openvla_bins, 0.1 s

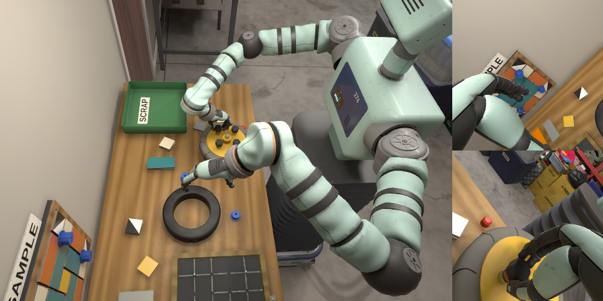R -28 -87 1131, -9 55 83, 96 -17 21, 27, tips 12 19 104, 20 60 105, 5 58 105. L -38 77 656, -8 56 83, 99 -1 11, 81, tips 13 10 103, 20 -89 104, 5 -89 105. Base. Camera 1898, 9 -56 -83

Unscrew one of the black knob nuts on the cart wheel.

128 128 128 124 151 162 99 128 128 128 128 128 128 128 129 128 128 128 128 128 128 128 255 128 128 128 128 128 128 128 128 128 128 128 128
